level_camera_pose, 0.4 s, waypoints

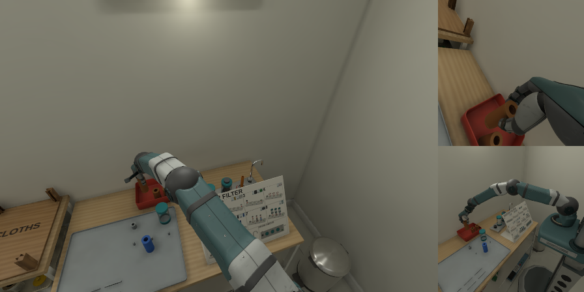R -389 748 660, -1 100 1, -65 -2 76, 30, tips 14 23 124, 22 68 126, 4 68 126. Base. Camera 940, 0 62 78, 100 0 0
R403687415499600501435498576030t500500500i500500500m500500500 B500500500

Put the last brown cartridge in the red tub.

R402700415499600503434497575015t502514497i499490498m500495499
